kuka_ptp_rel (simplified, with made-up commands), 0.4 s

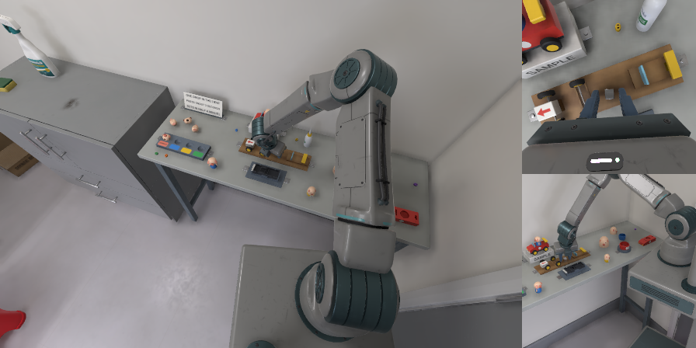R joints 5 61 37 104 88 -47 124, 593 148 29, 33 -20 -92, -51 -86 0, 36. Torso joints 591. Base. Camera -6 156 789, 54 4 -84, 8 -100 0

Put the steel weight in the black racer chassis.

PTP_REL {A1 0.03, A2 0.05, A3 -0.02, A4 -0.06, A5 0.01, A6 0.03, A7 -0.08}
GRIP(2.2)
